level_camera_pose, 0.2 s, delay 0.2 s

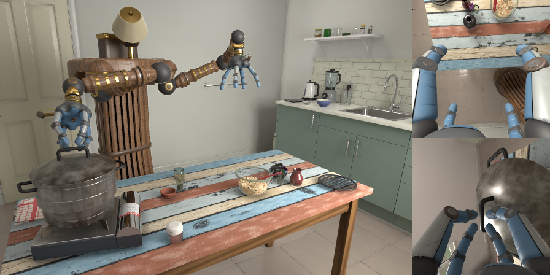R -458 286 904, 27 60 -75, 53 56 64, 32, tips 0 -25 178, 27 0 178, 1 26 179, -24 0 179. L 201 158 1659, 7 99 -15, -33 -12 -94, 195, tips 0 110 179, 110 0 179, 0 -110 179, -110 0 179. Camera 641, 0 28 96, 100 -1 0
R386571476527560425553556564032t500500500i500500500m500500500r500500500 L550539665507599485467488406195t500500500i500500500m500500500r500500500

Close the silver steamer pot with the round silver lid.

R383562484527560425553556564043t500494500i505500501m499505500r492500500
